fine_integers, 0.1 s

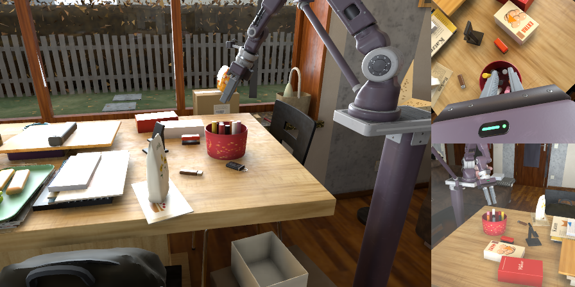R 436 -368 966, 37 -26 -89, -58 -81 0, 26. Camera 697 666 1211, -19 -91 -37, -98 21 -1
43582,-36770,96640,27852,-8970,6684,2581

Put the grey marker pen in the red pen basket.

41653,-35344,100164,27866,-8969,6606,6581
